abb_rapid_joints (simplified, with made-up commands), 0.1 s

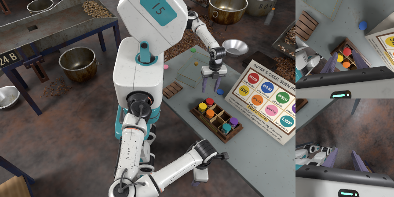R joints 75 97 -70 131 -85 93 34, 291 -400 178, 0 0 -100, 0 -100 0, 57. L joints 93 40 -95 110 -87 80 -15, 427 127 146, 1 -10 -99, 100 10 0, 60. Torso joints 406. Base. Camera 137 -712 1109, -6 62 -78, 100 6 -3
T_ROB_R: MoveAbsJ [74.7,97.3,-69.9,130.8,-85.1,92.6,34.1], v10, fine, tool0;
T_ROB_R: g_MoveTo 57.3;
T_ROB_L: MoveAbsJ [93.4,40.2,-95.5,109.6,-87.2,80.4,-15.3], v10, fine, tool0;
T_ROB_L: g_MoveTo 59.9;
Set_torso [405.8];
Set_base [0.0,0.0,0.0];

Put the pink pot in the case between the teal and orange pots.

T_ROB_L: MoveAbsJ [92.0,49.3,-94.0,107.6,-86.4,77.9,-19.0], v400, fine, tool0;
Set_base [-0.1,0.0,0.0];
